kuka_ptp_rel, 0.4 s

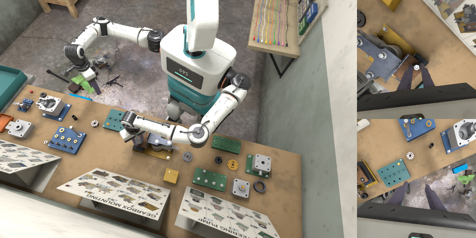R joints 91 75 -73 107 96 -108 45, 399 -400 212, 0 0 -100, -22 -98 0, 60. L joints 84 0 -90 73 85 -88 142, 464 -60 72, 0 0 -100, 93 -36 0, 26. Torso joints 397. Base. Camera 674 333 1090, -39 -26 -88, -59 81 2

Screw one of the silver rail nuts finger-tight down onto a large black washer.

L: PTP_REL {A1 -0.02, A2 0.00, A3 0.01, A4 -0.15, A5 -0.01, A6 0.00, A7 0.02}
L: GRIP(0.2)
